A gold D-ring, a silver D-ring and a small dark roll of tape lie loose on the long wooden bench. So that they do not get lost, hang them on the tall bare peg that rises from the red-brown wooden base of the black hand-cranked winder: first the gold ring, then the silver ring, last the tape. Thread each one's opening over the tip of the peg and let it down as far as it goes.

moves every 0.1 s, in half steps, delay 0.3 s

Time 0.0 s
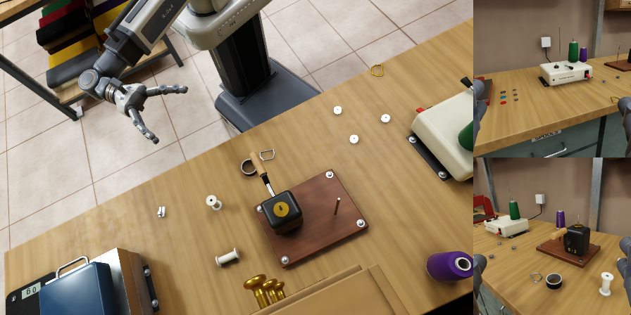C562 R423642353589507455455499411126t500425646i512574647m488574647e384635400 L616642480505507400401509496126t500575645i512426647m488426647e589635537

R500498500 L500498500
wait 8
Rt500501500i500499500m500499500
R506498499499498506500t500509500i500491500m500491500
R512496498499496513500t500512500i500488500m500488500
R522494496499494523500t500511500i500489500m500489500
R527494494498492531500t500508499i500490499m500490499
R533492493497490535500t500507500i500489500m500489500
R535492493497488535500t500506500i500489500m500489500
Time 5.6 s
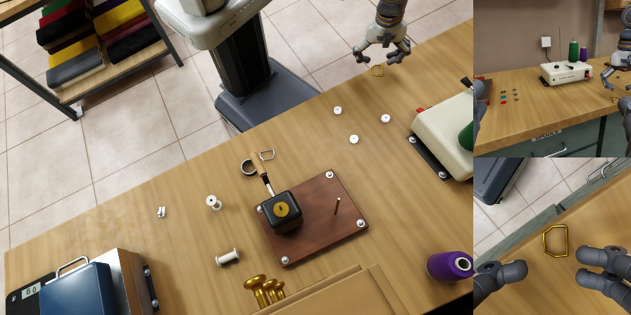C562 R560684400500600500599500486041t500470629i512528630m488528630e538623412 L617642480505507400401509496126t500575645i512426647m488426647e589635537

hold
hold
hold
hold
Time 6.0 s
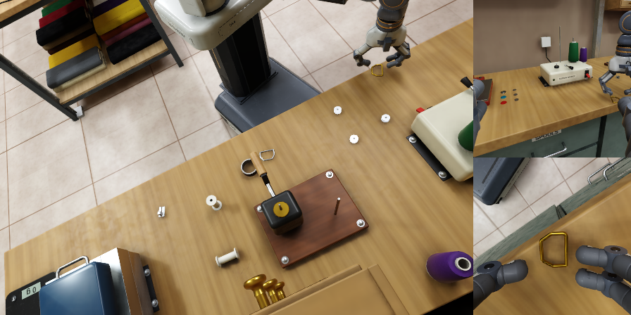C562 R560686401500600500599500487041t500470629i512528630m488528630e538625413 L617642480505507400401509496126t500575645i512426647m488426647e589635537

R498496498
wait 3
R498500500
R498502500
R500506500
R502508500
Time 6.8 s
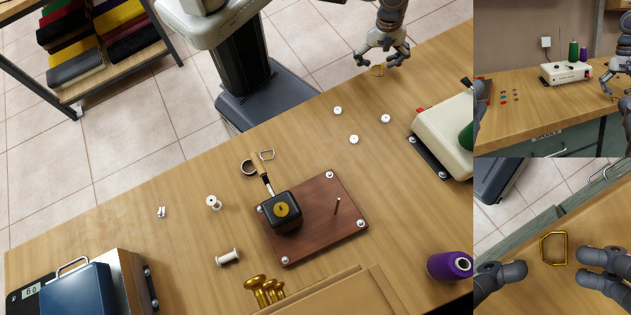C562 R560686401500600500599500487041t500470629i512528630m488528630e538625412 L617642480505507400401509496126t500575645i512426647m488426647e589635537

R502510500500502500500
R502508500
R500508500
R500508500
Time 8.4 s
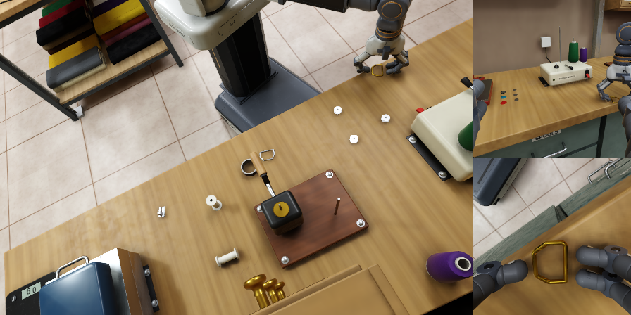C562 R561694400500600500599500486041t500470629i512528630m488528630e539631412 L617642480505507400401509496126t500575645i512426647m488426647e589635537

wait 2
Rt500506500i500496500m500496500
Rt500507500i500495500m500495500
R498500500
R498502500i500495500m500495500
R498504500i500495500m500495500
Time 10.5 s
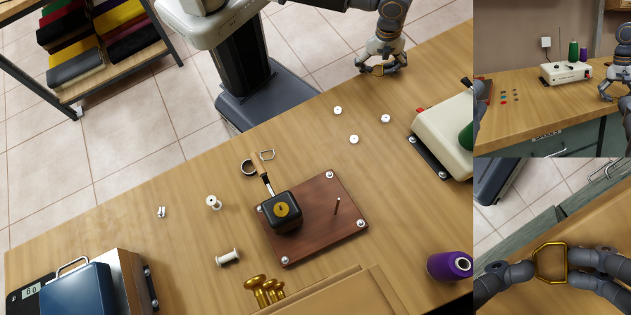C562 R561694401500600500599500486028t500476629i512521630m488521630e539631412 L617642480505507400401509496126t500575645i512426647m488426647e589635537

R499462476493526497500
R495462468491532498500t500504499i500496499m500496499
R490464463489536498500t500505499
R488468462489538496500t500506498i500495499m500495499
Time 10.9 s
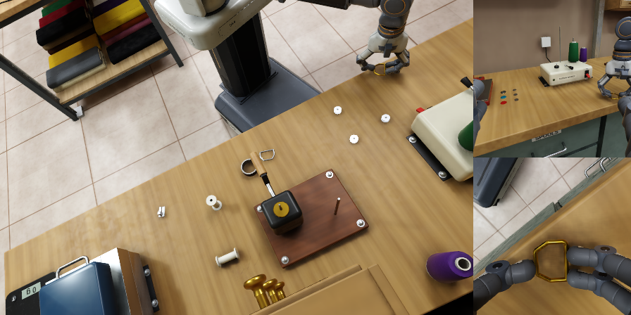C562 R562688397501600497597499475027t500477629i512520630m488520630e540627411 L617642480505507400401509496126t500575645i512426647m488426647e589635537

R484472461491538494500i500495498m500495498
R484474461491536494500t500507497
R481476459491536496500
R479478459491536496500
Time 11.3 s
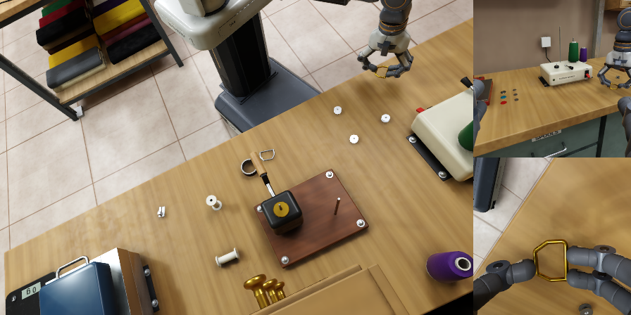C562 R560682389502599490587494450026t500477630i512520631m488520631e537622408 L617642480505507400401509496126t500575645i512426647m488426647e589635537

R477480460491536494500
R477480458490536492500
R477480456490536492500
R477482456490536492500
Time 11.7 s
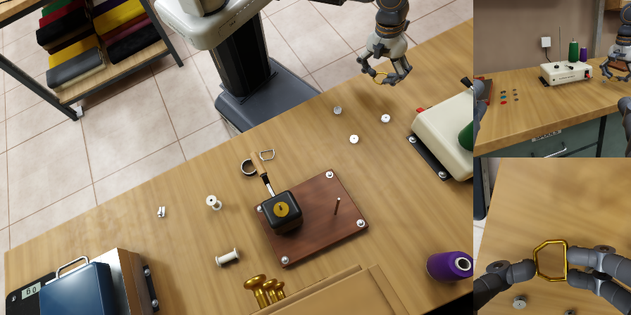C562 R556678381502599483571487431026t500477630i512520631m488520631e534619404 L617642480505507400401509496126t500575645i512426647m488426647e589635537

R475482456492536491500
R475480458492534491500
R477480458490534490500
R477480456490536490500
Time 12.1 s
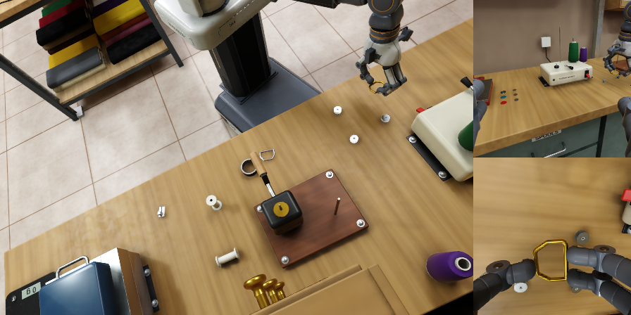C562 R552674372502597476550478416026t500477630i512520631m488520631e530616400 L617642480505507400401509496126t500575645i512426647m488426647e589635537

R477480456491536488500
R477480456491534488500
R475482458491534488500
R475482458491534488500
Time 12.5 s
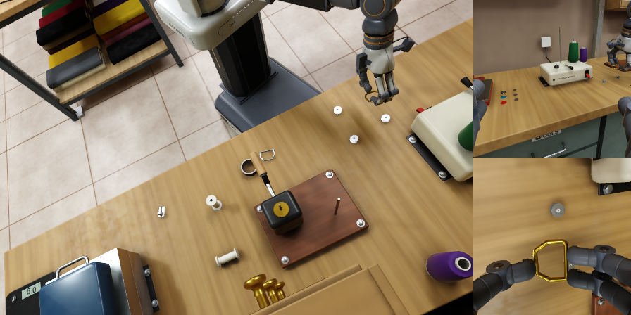C562 R547671362503595470525470408026t500477630i512520631m488520631e526614396 L617642480505507400401509496126t500575645i512426647m488426647e589635537

R477482456491534486500
R477480458489534486500
R477480458489534486500
R477480458491532486500
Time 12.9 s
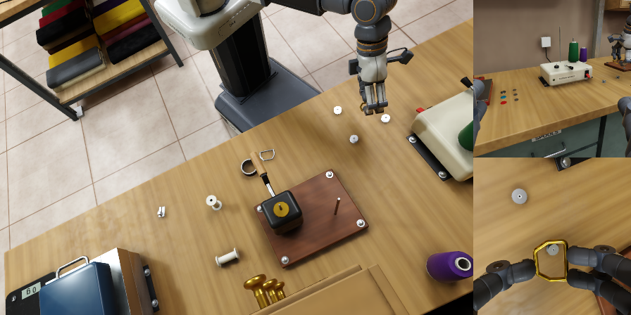C562 R543667353503593463500463407026t500477630i512520631m488520631e522613392 L617642480505507400401509496126t500575645i512426647m488426647e589635537

R477482458490532484500
R477482458490534484500
R477480458490534484500
R477480456490532484500
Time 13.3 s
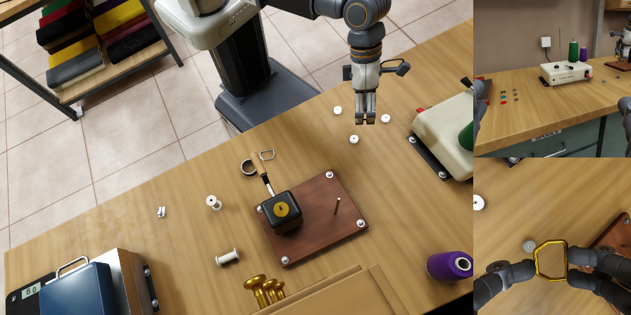C562 R538664344503590456474458413026t500477630i512520631m488520631e518611388 L617642480505507400401509496126t500575645i512426647m488426647e589635537

R475482456490532484500
R475482456490532484500
R475480456490532482500
R477480456490532482500
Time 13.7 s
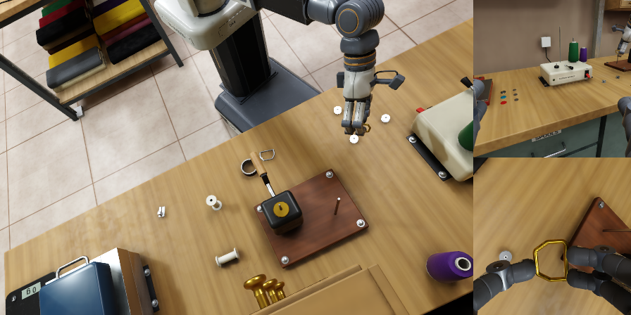C562 R534660335503586450450458425026t500477630i512520631m488520631e515610384 L617642480505507400401509496126t500575645i512426647m488426647e589635537

R477480456490530480500
R475480456490530480500
R475480456490530480500
R474480454492530479500
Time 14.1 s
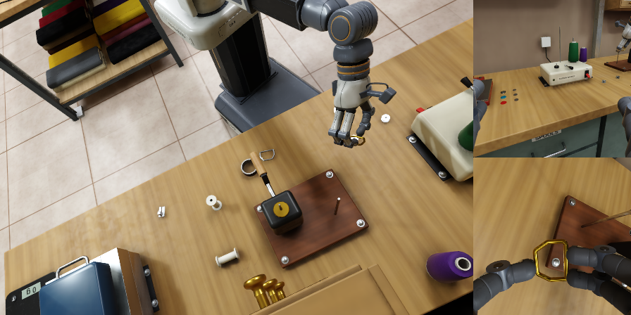C562 R529656326502583444429461441026t500477630i512520631m488520631e512609379 L617642480505507400401509496126t500575645i512426647m488426647e589635537

R476480454491530477500
R477480456489530478500
R477482456489528478500
R477484456489528478500
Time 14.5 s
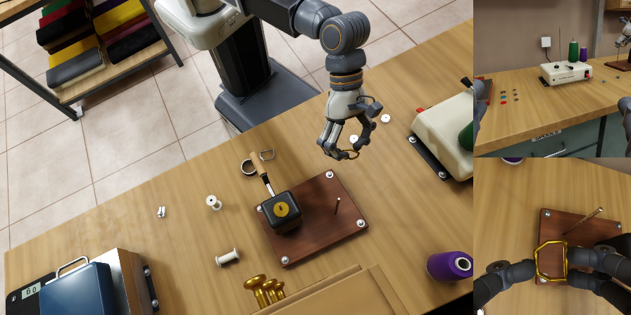C562 R524653316501579438413470461026t500477630i512520631m488520631e508608373 L617642480505507400401509496126t500575645i512426647m488426647e589635537

R478486453489528476500
R480490455489528476500
R482494455489526478500
R485500456489524478500
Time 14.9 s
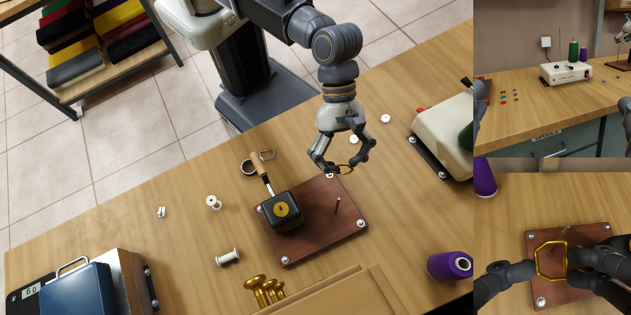C562 R520650307500574432403483481026t500477630i512520631m488520631e506608368 L617642480505507400401509496126t500575645i512426647m488426647e589635537

R489506466492518483500
R494508479496512489500
R496504491497506495500
hold
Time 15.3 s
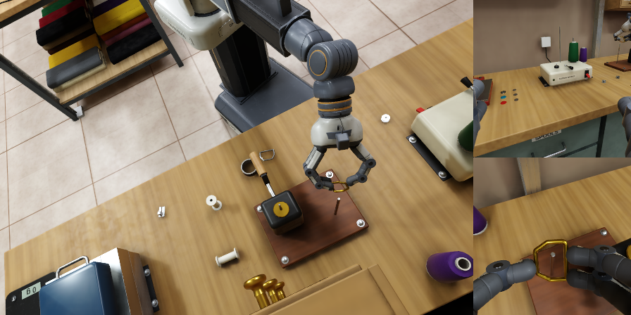C562 R517650298499569428400496497026t500477630i512520631m488520631e504609364 L617642480505507400401509496126t500575645i512426647m488426647e589635537

R498498500
hold
hold
R499504496
R500510492
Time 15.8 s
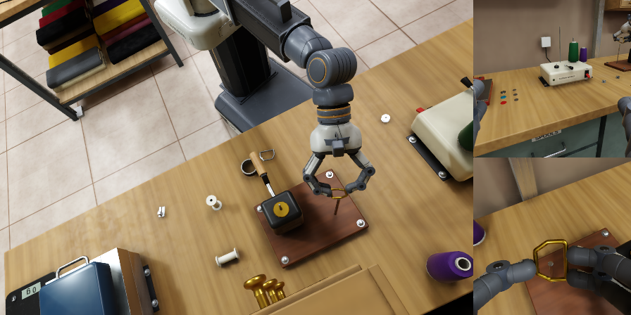C562 R517651296499568427400500501026t500477630i512520631m488520631e504611362 L617642480505507400401509496126t500575645i512426647m488426647e589635537

R501522494
R500530498
R498536502
R498538502
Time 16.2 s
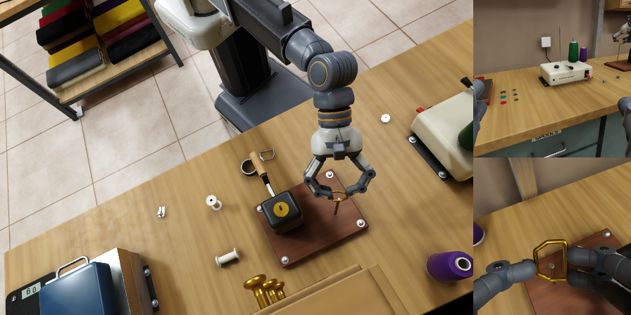C562 R517653295499568427400500501026t500477630i512520631m488520631e504613361 L617642480505507400401509496126t500575645i512426647m488426647e589635537

R498550502
R498560502
R499572504
R499574504
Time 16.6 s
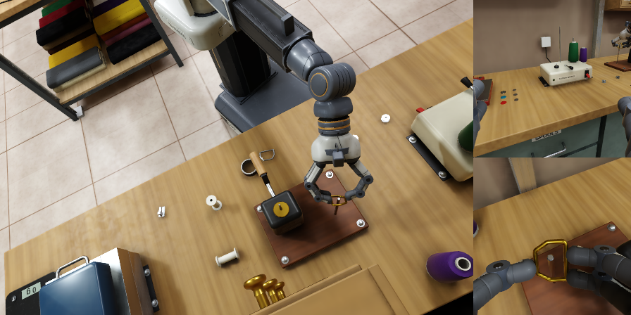C562 R517662295499568427400500501026t500477630i512520631m488520631e504621361 L617642480505507400401509496126t500575645i512426647m488426647e589635537

R499566504
R499554504
R498538502502500500500
R498524502
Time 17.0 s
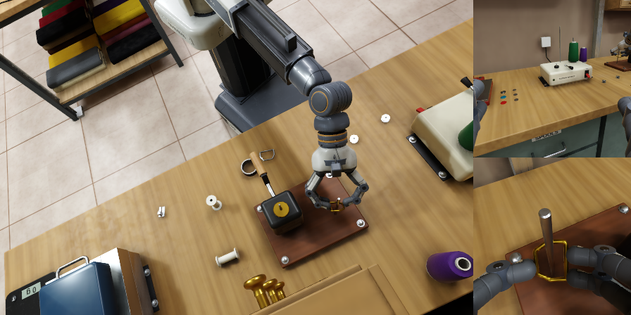C562 R517677296499568427400500501026t500477630i512520631m488520631e504633361 L617642480505507400401509496126t500575645i512426647m488426647e589635537

R498514500
R498510500
R498506500
hold
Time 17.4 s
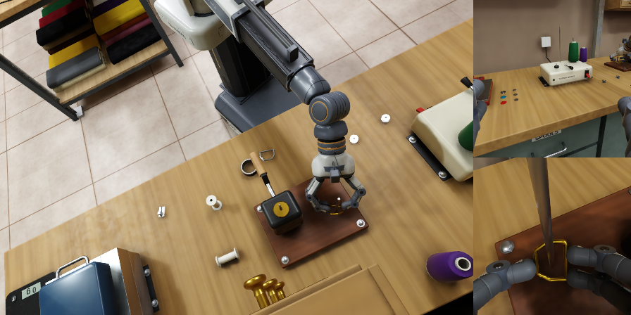C562 R517683296499569427400500501026t500477630i512520631m488520631e504639361 L617642480505507400401509496126t500575645i512426647m488426647e589635537

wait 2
Rt500504498i500497499m500497499
Rt500501500i500499500m500499500
Rt500498500i500502500m500502500
Rt500497500i500503500m500503500
Rt500495500i500505500m500505500
Rt500492500i500509500m500509500
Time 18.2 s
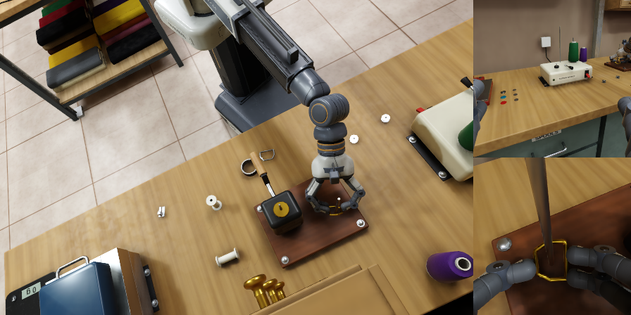C562 R517685296499569427400500501026t500477630i512520631m488520631e504639361 L617642480505507400401509496126t500575645i512426647m488426647e589635537

hold
hold
hold
hold
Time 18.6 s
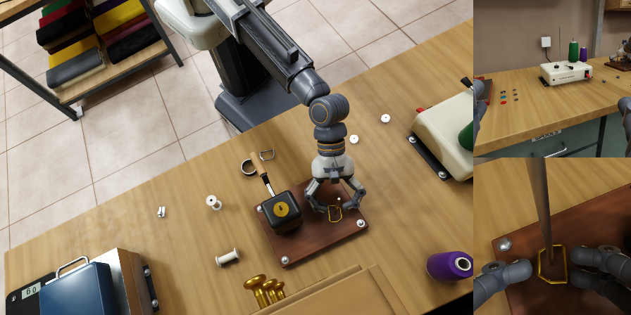C562 R517684296499569427400500501039t500471630i512526631m488526631e504639361 L617642480505507400401509496126t500575645i512426647m488426647e589635537

R499494504500498502500
R500488508505496503500
R500478518509492506500
R497468527515486511500
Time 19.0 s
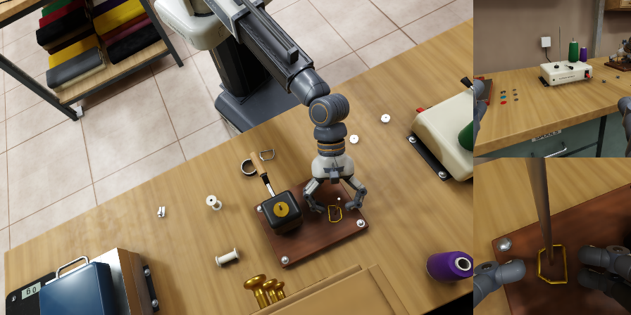C562 R517684296499569427400500501045t500468630i512530631m488530631e504639361 L617642480505507400401509496126t500575645i512426647m488426647e589635537

R495464536519480514500
R494464540522478516500
R492470542522478518500
R491474543522476518500
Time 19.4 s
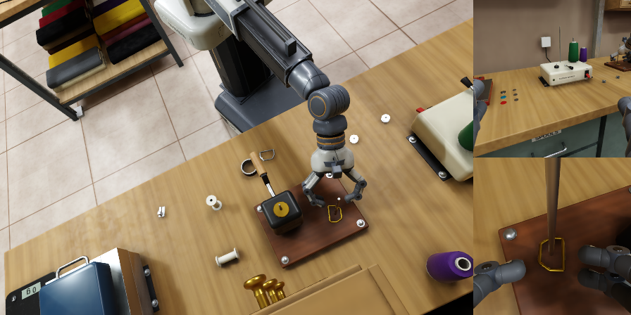C562 R517679301500575434401493491045t500468630i512530631m488530631e503632362 L617642480505507400401509496126t500575645i512426647m488426647e589635537

R487482544520474518500
R480492543518474517500
R476500544517472515500
R474504542517470515500
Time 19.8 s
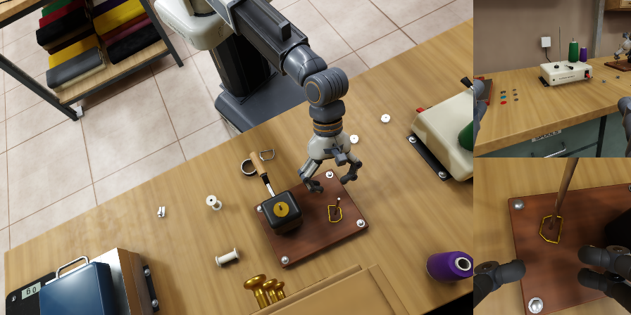C562 R515675310500584446405483473045t500468630i512530631m488530631e502623364 L617642480505507400401509496126t500575645i512426647m488426647e589635537

R470508543515470515500
R468510541515470513500
R465510540515470511500
R465510538515468511500
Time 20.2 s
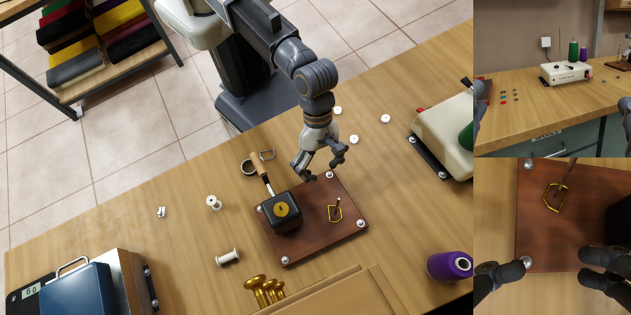C562 R510676319501590456415477452045t500468630i512530631m488530631e497621367 L617642480505507400401509496126t500575645i512426647m488426647e589635537

R465510538515468511500
R463510536515468511500
R461510537515468511500
R461510537514468509500
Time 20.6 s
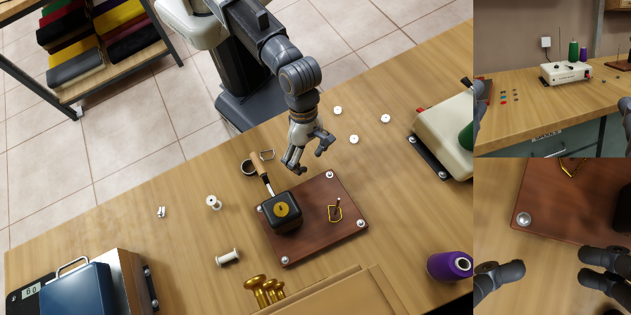C562 R503678328502594466431477432045t500468630i512530631m488530631e490621370 L617642480505507400401509496126t500575645i512426647m488426647e589635537

R461510537514468509500
R461510537514468509500
R460508535512468510500
R458506535512468508500
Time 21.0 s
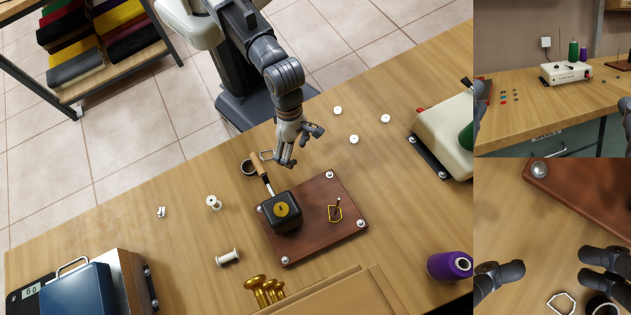C562 R495681335502597476450480416045t500468630i512530631m488530631e483622372 L617642480505507400401509496126t500575645i512426647m488426647e589635537

R458502535514466507500
R458498535514466507500
R460498525513466505500
R466506513513466503500
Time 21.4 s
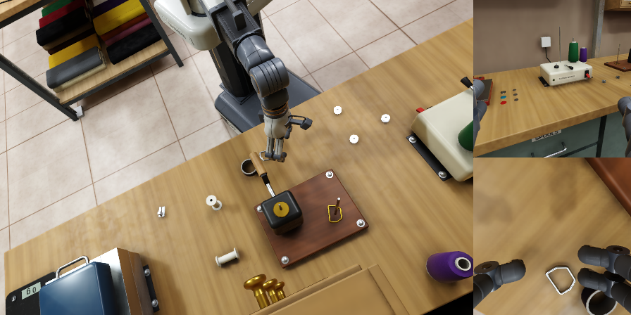C562 R487683343501599485472486405045t500468630i512530631m488530631e477622375 L617642480505507400401509496126t500575645i512426647m488426647e589635537

R471516498511466502500
R475526487511468502500
R480526482509472502500
R487520484507480503500
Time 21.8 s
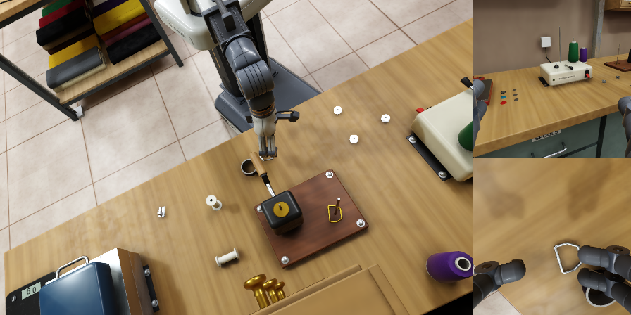C562 R480684346501600494496494400045t500468630i512530631m488530631e471623373 L616642480505507400401509496126t500575645i512426647m488426647e589635537

R492510491504488501500
hold
hold
hold
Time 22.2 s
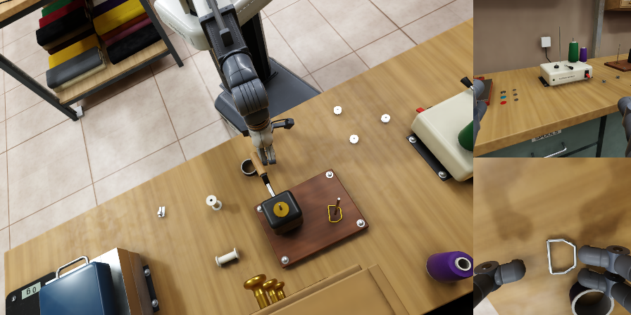C562 R477689343500600500512500401045t500468630i512530631m488530631e470627367 L617642480505507400401509496126t500575645i512426647m488426647e589635537

hold
hold
R500500502
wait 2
R500498500
hold
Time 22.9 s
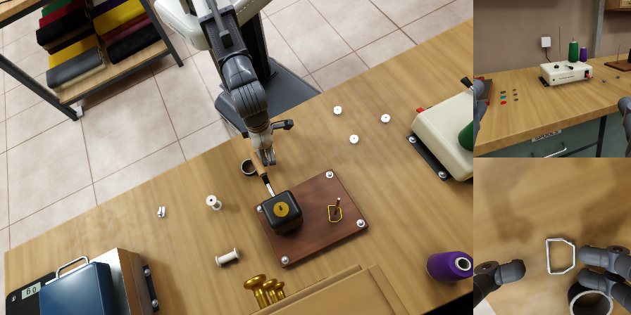C562 R477689343500600500512500401045t500468630i512530631m488530631e470627367 L616642480505507400401509496126t500575645i512426647m488426647e589635537

hold
R498500498
R497502495
R496504493
R496506493
R497506495
R497508496
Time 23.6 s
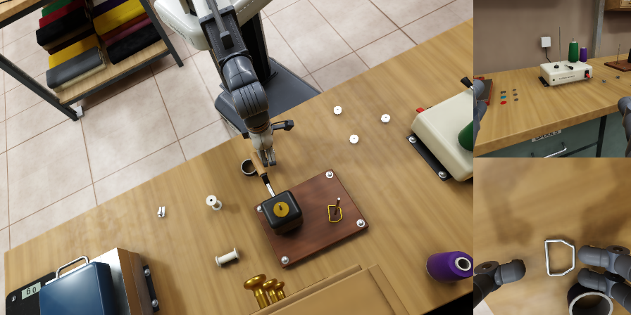C562 R477689343500600500512500401045t500468630i512530631m488530631e470627367 L617642480505507400401509496126t500575645i512426647m488426647e589635537

R498508498500498500500
R498508498
R498508498
R500508500
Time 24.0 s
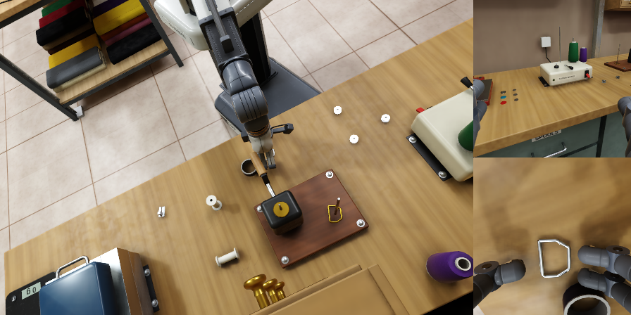C562 R477691341500600500512500401045t500468630i512530631m488530631e469629365 L617642480505507400401509496126t500575645i512426647m488426647e589635537

R500508500
R500508502
R498498500
Rt500501500
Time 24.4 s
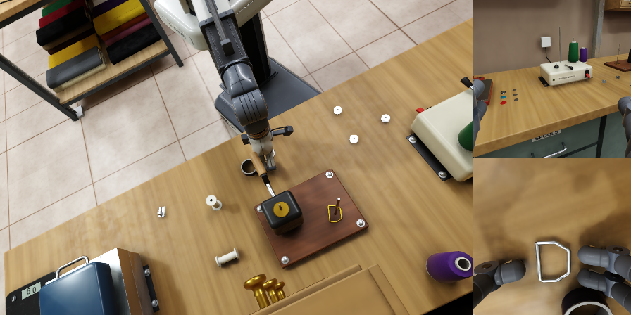C562 R477693341500600500513500401045t500468630i512530631m488530631e469631365 L616642480505507400401509496126t500575645i512426647m488426647e589635537

R500498500
R500498502
hold
hold
